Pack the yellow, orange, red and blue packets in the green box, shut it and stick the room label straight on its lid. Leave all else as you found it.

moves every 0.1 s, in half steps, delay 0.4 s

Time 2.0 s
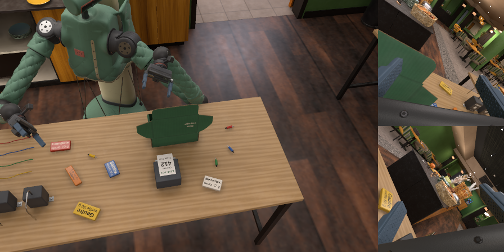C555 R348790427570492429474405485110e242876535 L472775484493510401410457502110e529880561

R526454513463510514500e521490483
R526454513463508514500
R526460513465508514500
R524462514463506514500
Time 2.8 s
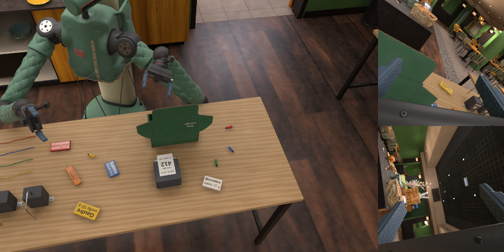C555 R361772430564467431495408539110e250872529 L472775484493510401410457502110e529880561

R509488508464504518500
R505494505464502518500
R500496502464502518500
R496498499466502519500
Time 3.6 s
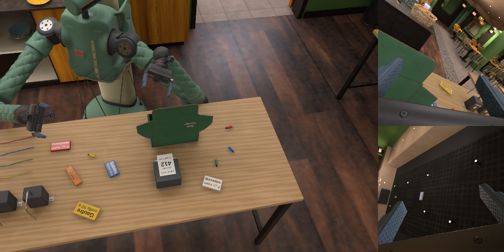C555 R366766433571452449518443580110e242857527 L472775484493510401410457502110e529880561

R495496505464504518500
R497496506464504518500
R499496508465502516500e501474494
R499496508464502518500e503472492
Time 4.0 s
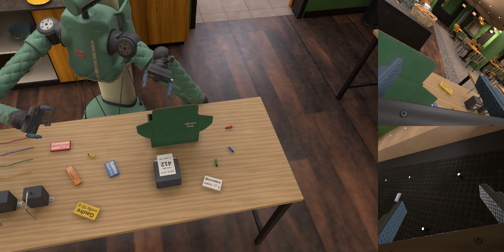C555 R365766433577450460526468591110e235847527 L472775484493510401410457502110e529880561

R501498508464500518500e503470492
R501496508464500518500
R501500508464500518500
R501500508465500516500
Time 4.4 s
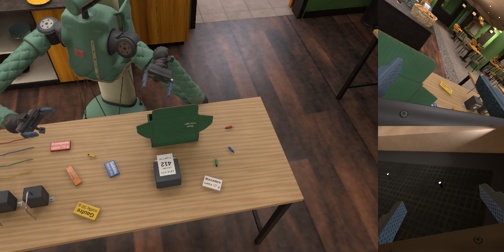C555 R365766433582451472531497595110e232839527 L472775484493510401410457502110e529880561

R501504508464500518500
R501504508464500518500
R501502508464498520500
R503508507466498521500
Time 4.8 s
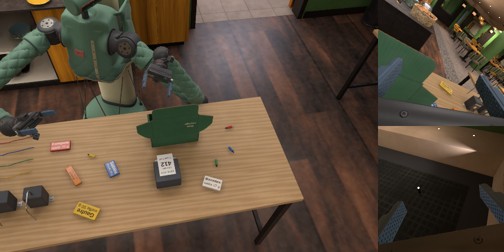C555 R365766434588456484529526592110e231832527 L472775484493510401410457502110e529880561

R501508508466498521500
R501512506468496521500
R499510506468496521500
R499510504466496521500
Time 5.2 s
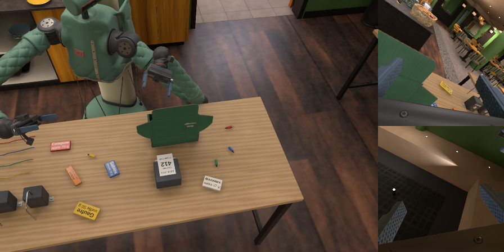C555 R366768435594466495523553582110e232826526 L472775484493510401410457502110e529880561

R497512504466496521500
R496516501468494521500
R494516501468494523500
R494516501467494525500
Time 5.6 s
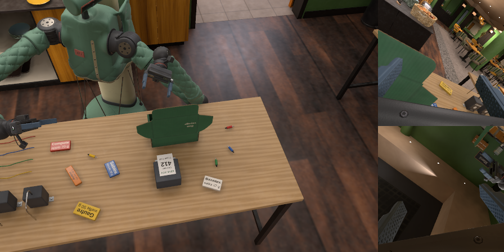C555 R366771436598480504512574567110e233819525 L472775484493510401410457502110e529880561

R492516501469492525500
R488514498472492524500
R489518494471492526500
R485518493469492525500
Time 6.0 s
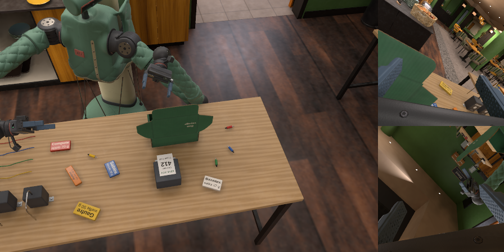C555 R366775436599498511497588547110e234812524 L472775484493510401410457502110e529880561

R485514493471492526500
R479516492471490528500
R479512490473490528500
R476514488475490530500e530456493
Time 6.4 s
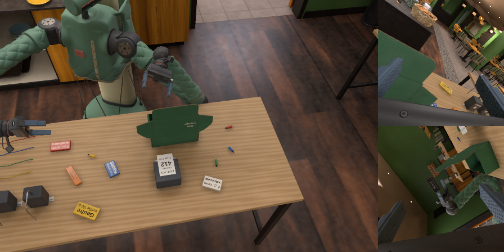C555 R364779434597519515478594526110e236804523 L472775484493510401410457502110e529880561

R472510487475490530500e529452495
R469508489477490529500
R468506486477490529500
R472504487479492527500
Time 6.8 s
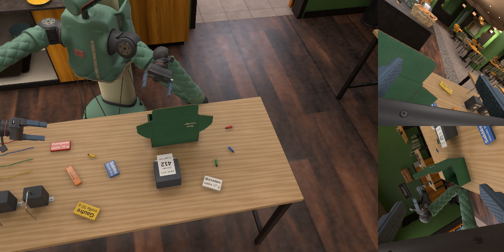C555 R360783432590541516458591504110e239796523 L472775484493510401410457502110e529880561

R479502492487496518500
R488500498492498511500
R494498501
hold
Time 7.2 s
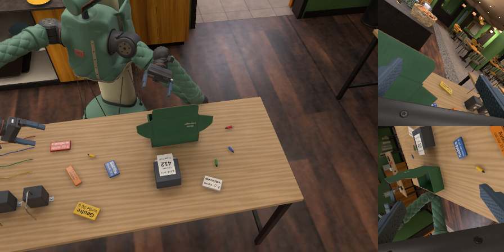C555 R354785428578561513441579485110e243785524 L472775484493510401410457502110e529880561

hold
hold
hold
hold
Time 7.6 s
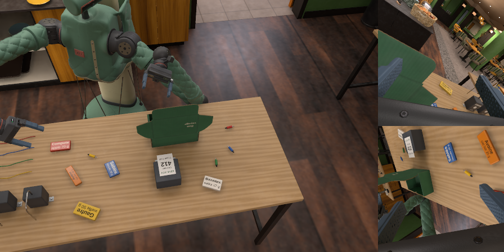C555 R352786427574567511436574480110e244781524 L472775484493510401410457502110e529880561

R497494506
hold
hold
R499496504
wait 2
B498505503
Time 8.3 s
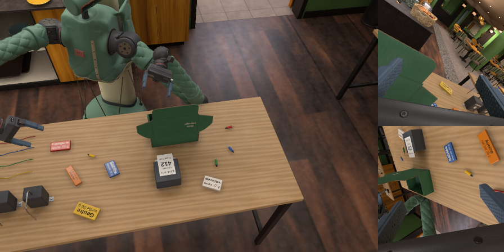C555 R352785427574567511436574480110e244781524 L472775484493510401410457502110e529880561

B495514509
B492525515
L510500504 B489534521
B486541525
B484547530
B483549532
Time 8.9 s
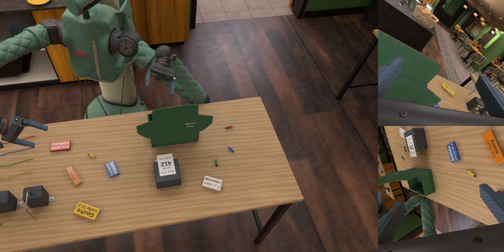C555 R359785428574566512437575479110e248781523 L478775487495510401409458500110e532880564

B483549532
B484547530
B486542526
B488534522
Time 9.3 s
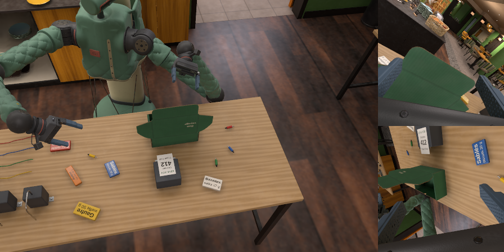C555 R396785430572567518438574474110e275781517 L510775499503510401410457493110e555881578

B492524516
B496514509
hold
hold
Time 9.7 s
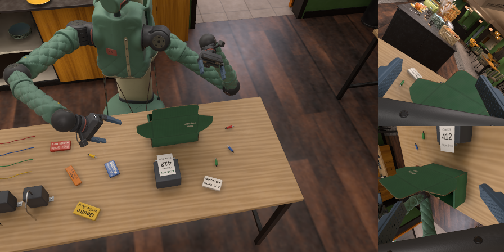C555 R433785436571567524440574469110e306781513 L541775514511510401411457486110e580880597

hold
hold
hold
hold
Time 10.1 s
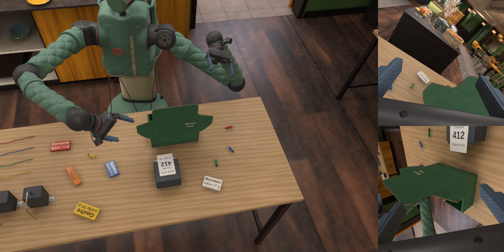C555 R442785438570566526441574468110e317781512 L549775518513510401411458484110e590879604

hold
hold
hold
hold
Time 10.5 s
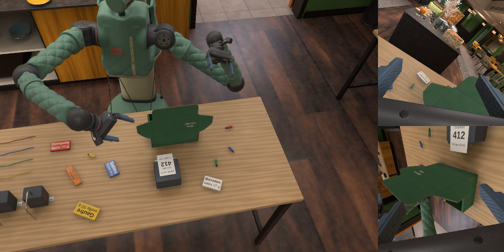C555 R442785438570567526441574468110e317781512 L549775518513510401411457484110e589880605

R499498504
R497508504e515518494 L498508502e498516502
R497524504e515534494 L498524502e498532502
R498538502e515548492 L498538502e496548499
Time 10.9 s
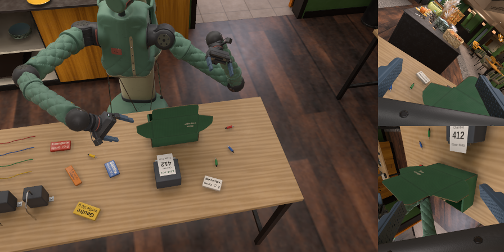C555 R442785438570566525441574468110e317781512 L549775518513510401411457484110e589880604

R498540502e515550492 L498540502e496550499
R498534502e515544494 L497532504e500542500
R497520504e515532494 L497520506e500528500
hold
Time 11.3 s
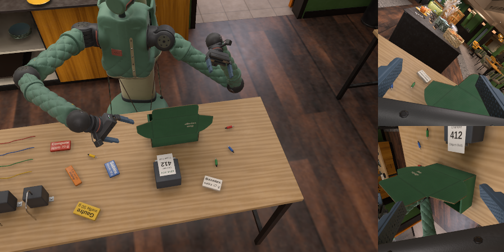C555 R442789438570567525441574468110e317784512 L549779518513510401411457484110e589883605

hold
hold
hold
hold
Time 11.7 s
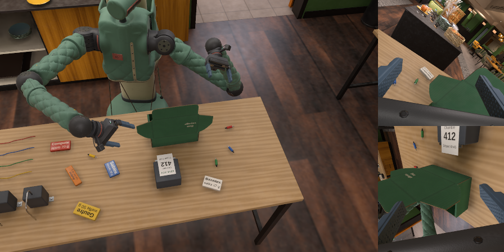C555 R442796438570566526441574468110e317792512 L549786518513510401411457484110e589891604

R493504495496498499500
R485510483490498498500
R469522466482496497500 L498496502
R460532451474492496495
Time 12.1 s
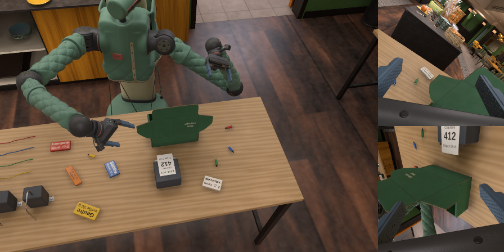C555 R442796438570567525441574468110e317792512 L549786518513510401411457484110e589891604

R451540441468490497500
R450542437466490496493
R448542434466490498500
R448544434465488500496
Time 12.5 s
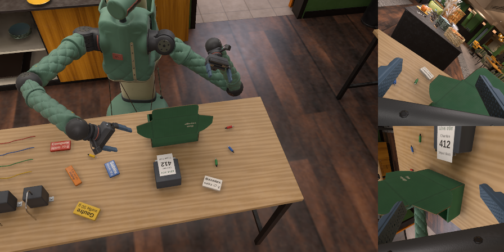C555 R438800433571568521443572460110e316793512 L549786518513510401411457484110e589891604

R448544434465488502500
R446546434467488503496
R446546434467488504500
R446544434467488504494
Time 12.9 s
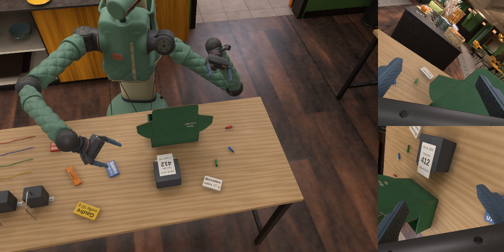C555 R428809418571570510449560439098e313800511 L549786518513510401411457484110e589891604

R446544434466488506500
R445544432468488509500
R445544432468486509500
R448544434470486509500
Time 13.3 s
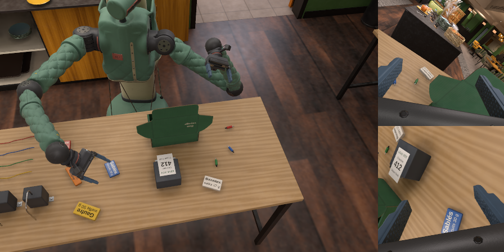C555 R417819404569573499455542421088e313806510 L549786518513510401411457484110e589891604

R446544434470486511500
R451538441472488511500
R464528459480492509500
R476516476489496506500
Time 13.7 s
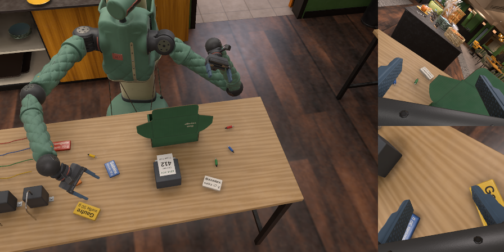C555 R406830389566575489462520410088e316810508 L549786518513510401411457484110e589891604

R490504490493498503500
hold
hold
R497496504
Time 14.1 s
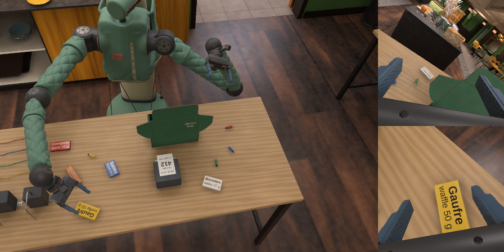C555 R397838377562577481469502405088e321814506 L549786518513510401411457484110e589891604

R497500504500500500496
R502510502
R506524503500500500489
R510546502
R512562500e528536493
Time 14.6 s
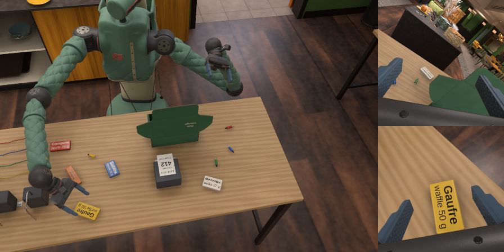C555 R396838376561577480469500405088e322814506 L549786518513510401411457484110e589891604

R512564500e527532495
R508554501
R504538503
R502530502
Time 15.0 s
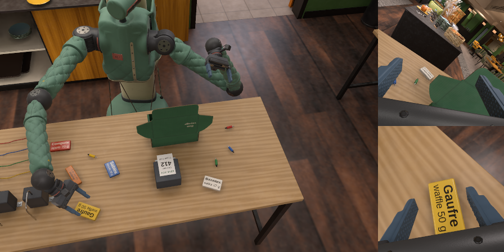C555 R398844376561577480469500405073e322817506 L549786518513510401411457484110e589891604

R500516502
hold
hold
R499494504500500500482
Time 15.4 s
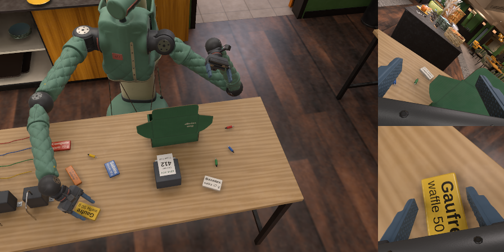C555 R400856375561577480469500405073e323822505 L549786518513510401411457484110e588891604

hold
hold
hold
hold
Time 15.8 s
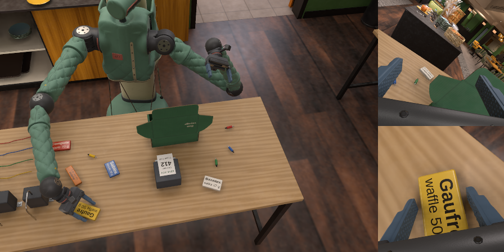C555 R400859375561577480469500405073e323824505 L549786518513510401411457484110e588891604

hold
R497482504500502500497
R499464508
R501436520500506500500
R504420537500512500500
R504424561500522502500
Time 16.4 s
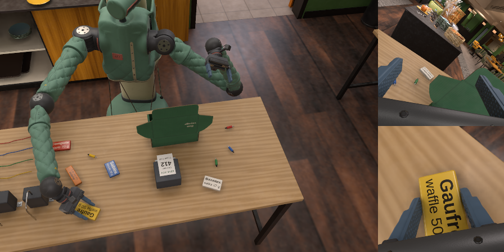C555 R400859375561577480469500405057e323823505 L549786518513510401411457484110e588891604

R508446585501530504500
R511464599503534505500
R514474606504536503500
R514480608504538503500e441440539
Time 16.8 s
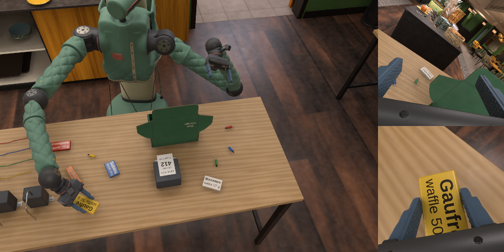C555 R401846380559577476462500407057e317818507 L549786518513510401411457484110e588891604

R512480610504538503500e455432537
R512478608503536505500
R514478610506538503500
R512480608506538503500
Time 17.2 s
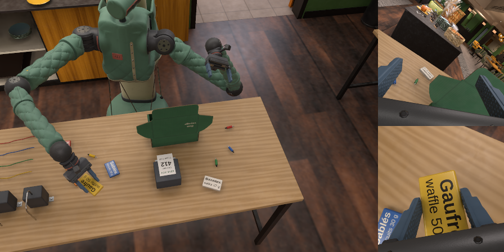C555 R404839401549579463440500420057e296806516 L549786518513510401411457484110e588891604

R512480610506538503500
R512478610506538503500e505442521
R512478610506538503500e511440520
R511478603506536503500e516448515
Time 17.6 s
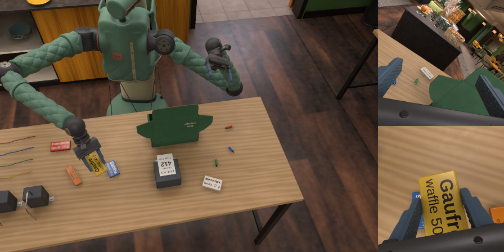C555 R406835423535581453420500440057e286791525 L549786518513510401411457484110e588891604

R510482599506534501500e519458509
R508486574506526501500e517468505
R506488550504516501500
R502492525502508500500
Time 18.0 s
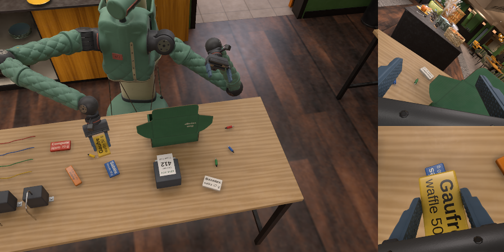C555 R409831446520583448407500464057e285777531 L549786518513510401411457484110e589891604

R498496510
hold
hold
hold
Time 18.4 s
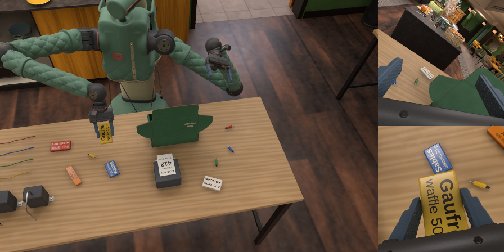C555 R410829460511584448402500480057e287769534 L549786518513510401411457484110e589891604

hold
B499502500
B496508500
B491517500
B486526500
B481535500
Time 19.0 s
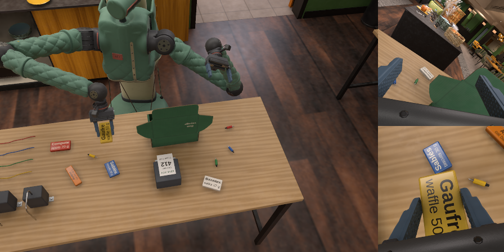C555 R410829460511585448402500480057e287769534 L549786518513510401411457484110e589891604

B477542500
B474547500
B472553501
B470556501
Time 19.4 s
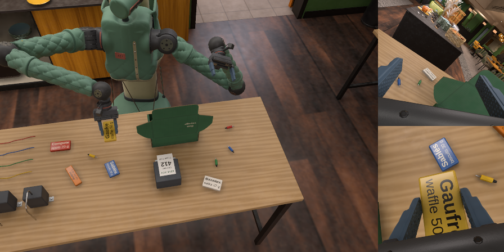C555 R417829464511585448402500480057e294768538 L555786521513510401411458484110e595891608

B469556500
B470555500
B471554501
B473550501
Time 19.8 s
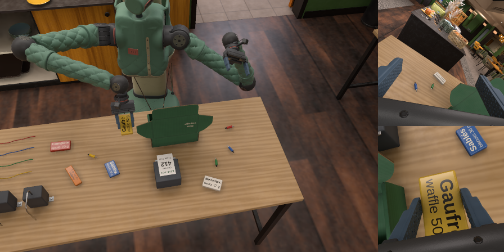C555 R437829474511585448402500480057e314768548 L575786532513510401411457484110e615891618

B477543501
B480537500
B485527500
B489520500
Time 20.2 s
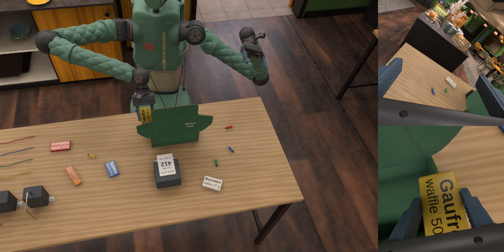C555 R460829487511585448402500480057e337769561 L599786545513510401411457484110e639891631

B495510501
hold
hold
hold
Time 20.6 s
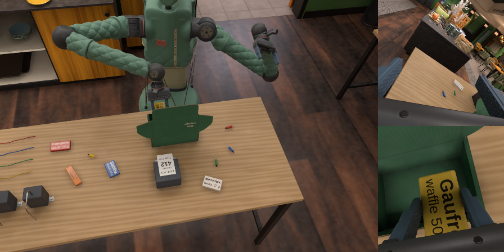C555 R477829495511585448402500480057e352769569 L615786553513510401411457484110e655890639

hold
hold
hold
hold
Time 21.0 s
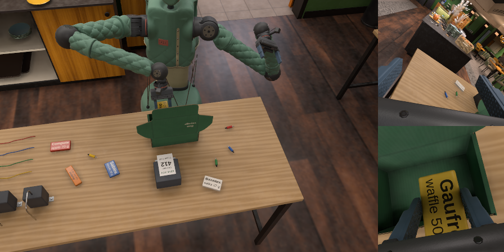C555 R479829496511585448402500480057e355769570 L617786554513510401411458484110e657890641

hold
hold
hold
R501504492
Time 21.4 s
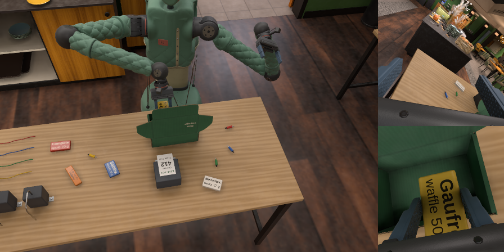C555 R480829497511585448402500480057e356769570 L618786555513510401411457484110e657891641

R503512480
R504530464
R506546454
R505562456500502500500
